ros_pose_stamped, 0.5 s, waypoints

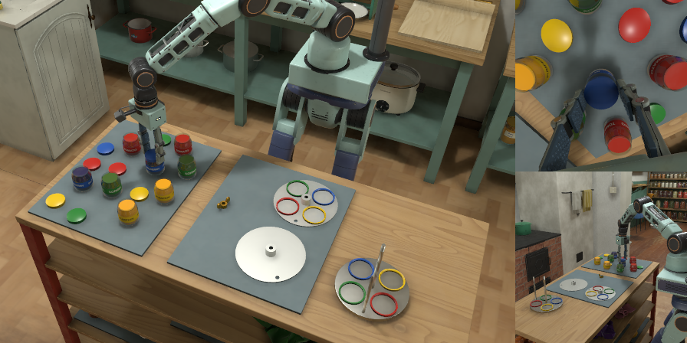R 533 -366 884, 0 0 -100, -34 -94 0, 53. Base. Camera 1588 411 1999, -68 -28 -68, -41 91 3
pose: {position: {x: 0.5327, y: -0.3659, z: 0.8841}, orientation: {x: -0.985, y: 0.171, z: 0.002, w: 0.001}}
gripper: {position: 0.0527}
base: {forward: 0.0000, left: 0.0000, turn_left: 0.000}

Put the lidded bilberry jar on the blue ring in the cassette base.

pose: {position: {x: 0.5414, y: -0.3131, z: 0.9602}, orientation: {x: -0.992, y: 0.125, z: 0.000, w: 0.001}}
gripper: {position: 0.0396}
base: {forward: -0.0002, left: 0.0000, turn_left: 0.000}
